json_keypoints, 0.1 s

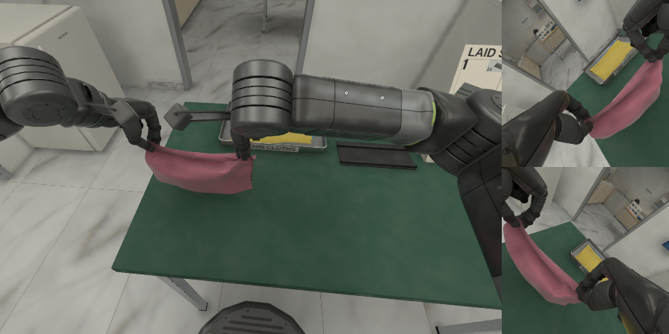R 412 58 162, 0 0 -100, 97 23 -1, 0, tips 14 38 125, 23 44 124, 6 49 125, -10 43 56, -22 42 51. L 411 256 162, -1 0 -100, -97 22 1, 0, tips 18 -43 122, 20 -56 126, 6 -50 124, -10 -43 56, -22 -42 51. Base. Head 6 49. Camera 93 10 517, 62 6 -78, 10 -100 0
{"right": {"points": [412.7, 58.5, 281.8, 402.4, 55.8, 161.9, 421.9, 60.4, 161.8], "thumb": [13.9, 38.2, 124.6], "index": [23.5, 44.5, 123.7], "middle": [5.9, 49.2, 124.8], "ring": [-10.4, 43.0, 55.8], "little": [-21.8, 41.6, 50.7]}, "left": {"points": [411.9, 255.7, 282.4, 401.3, 258.2, 162.5, 420.8, 253.7, 162.3], "thumb": [18.4, -42.9, 122.4], "index": [20.1, -56.0, 125.9], "middle": [6.4, -49.8, 123.6], "ring": [-10.1, -43.4, 55.6], "little": [-22.0, -41.8, 51.0]}, "base": [0.0, 0.0, 0.000], "head": [0.098, 0.850]}

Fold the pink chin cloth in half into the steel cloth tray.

{"right": {"points": [413.4, 56.5, 281.8, 403.2, 53.9, 161.8, 422.7, 58.4, 161.7], "thumb": [19.6, 74.1, 105.3], "index": [17.3, 31.1, 116.3], "middle": [4.4, 33.1, 114.9], "ring": [-10.7, 43.3, 55.6], "little": [-21.0, 40.7, 51.4]}, "left": {"points": [412.5, 254.7, 282.2, 402.0, 257.3, 162.2, 421.4, 252.8, 162.1], "thumb": [19.4, -70.8, 107.4], "index": [19.4, -36.8, 117.3], "middle": [4.6, -38.3, 116.9], "ring": [-10.3, -43.7, 55.4], "little": [-21.4, -41.0, 51.2]}, "base": [0.1, 0.0, 0.000], "head": [0.101, 0.849]}
